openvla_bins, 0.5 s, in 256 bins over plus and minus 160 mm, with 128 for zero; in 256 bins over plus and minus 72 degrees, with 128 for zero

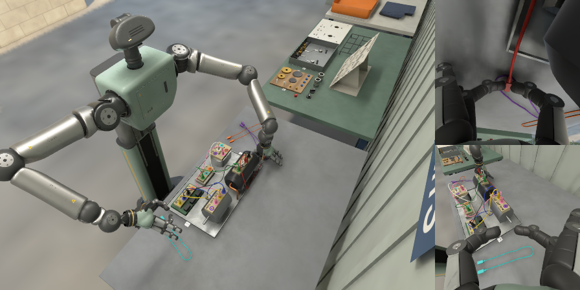R -185 266 1100, 80 1 60, 45 64 -62, 21, tips 0 -20 129, 23 102 129, 0 18 130, -23 101 130. L 269 70 1582, 13 49 86, -94 -23 27, 6, tips 0 14 128, 23 -95 136, 0 -10 130, -23 -89 140. Base. Camera 1247, -4 -66 -75

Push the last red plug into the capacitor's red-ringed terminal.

128 128 128 128 128 128 43 128 128 128 128 128 128 128 128 128 128 128 128 131 115 110 128 128 128 0 128 127 127 128 134 131 128 130 126 128 131 130 128 128 128
